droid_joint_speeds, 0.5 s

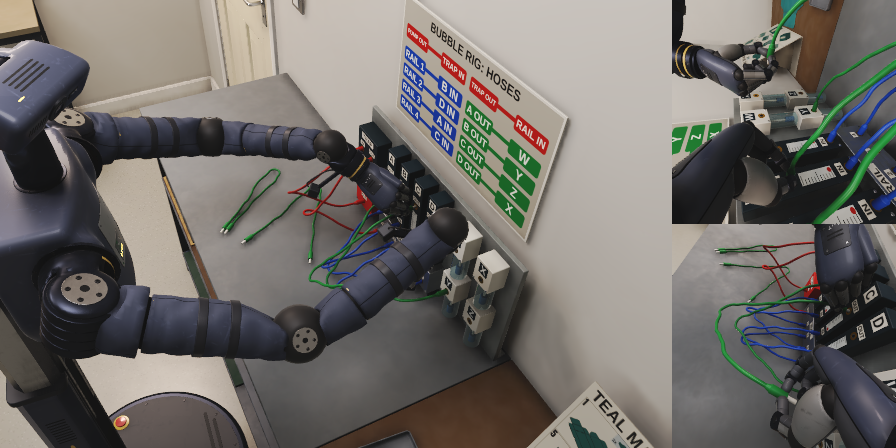R joints 69 17 -37 49 65 -101 -50, 638 -186 219, -22 -20 -95, 26 93 -26, 0, tips 19 35 106, 19 55 108, 7 45 63, -10 43 56, -22 42 51. L joints 65 17 -59 75 53 -47 -53, 721 -1 241, 73 5 -68, -7 100 0, 0, tips 16 -37 124, 16 -58 126, 7 -45 63, -10 -43 56, -22 -42 51. Torso joints 790. Base. Camera 230 -844 1157, 26 66 -71, 93 -36 0

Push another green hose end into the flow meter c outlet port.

[0.00, 0.00, 0.00, -0.01, 0.00, 0.00, -0.01, 1.00, 0.000, 0.000, 0.000, 0.000, 0.000, 0.000, 0.000, 0.000, 0.000, 0.000, 0.000, 0.000, 0.000, 0.000, 0.000, 0.02, -0.02, 0.00, -0.09, 0.06, 0.03, -0.08, 1.00, 0.005, -0.034, -0.022, 0.008, 0.033, -0.024, 0.000, 0.000, 0.000, 0.000, 0.000, 0.000, 0.000, 0.000, 0.000, 0.000, 0.000, 0.000, 0.000]
